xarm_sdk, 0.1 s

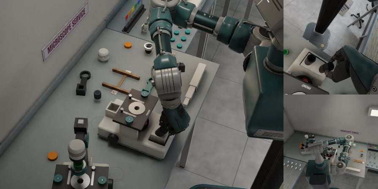R 330 23 138, 39 -14 -91, -87 28 -41, 12, tips 15 28 124, 15 65 125, 7 45 63, -10 42 57, -22 42 51. Base. Camera 385 862 1186, 3 -68 -73, -99 -9 5
arm.set_servo_cartesian([330.1, 23.5, 137.6, -155.5, -0.5, -108.2])
arm.set_gripper_position(102)
arm.move_thumb(14.9, 28.2, 123.8)
arm.move_index(15.0, 64.7, 125.0)
arm.move_middle(6.7, 44.7, 62.8)
arm.move_ring(-9.8, 42.2, 56.5)
arm.move_little(-22.0, 41.6, 51.3)
base.move(0.0, 0.0, 0.0)

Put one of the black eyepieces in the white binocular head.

arm.set_servo_cartesian([331.7, 22.7, 134.0, -155.5, -0.5, -108.2])
arm.set_gripper_position(0)
arm.move_thumb(16.2, 44.0, 119.1)
arm.move_index(17.2, 48.9, 120.1)
arm.move_middle(6.7, 44.7, 62.7)
arm.move_ring(-9.9, 42.0, 56.5)
arm.move_little(-21.5, 41.2, 51.7)
base.move(0.1, 0.0, 0.0)
